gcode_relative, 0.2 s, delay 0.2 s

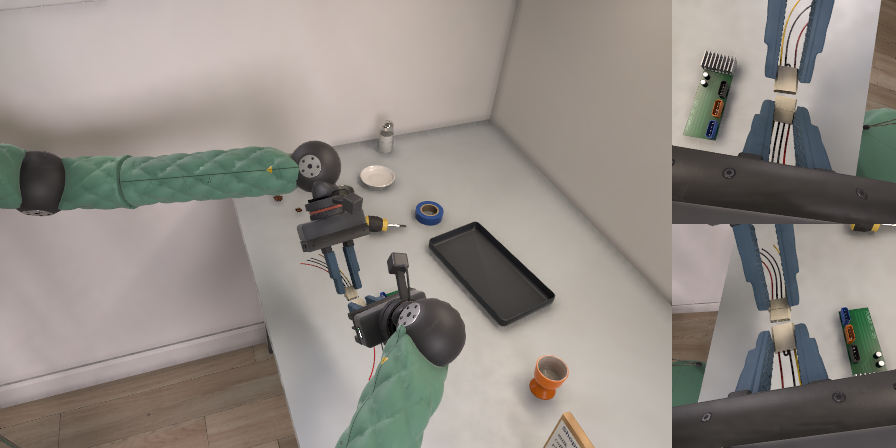R 646 -338 105, 34 71 -61, 90 -43 0, 22. L 669 -291 106, -34 -59 -73, -87 50 -1, 20. Camera 168 -634 804, 59 44 -68, 60 -80 1

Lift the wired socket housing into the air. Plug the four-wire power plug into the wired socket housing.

T1 G91 G1 X0.0 Y0.1 Z0.0 A0.0 B0.0 C0.0 S0.0
T2 G91 G1 X-0.4 Y-2.6 Z-1.7 A-0.3 B-0.2 C0.5 S0.0
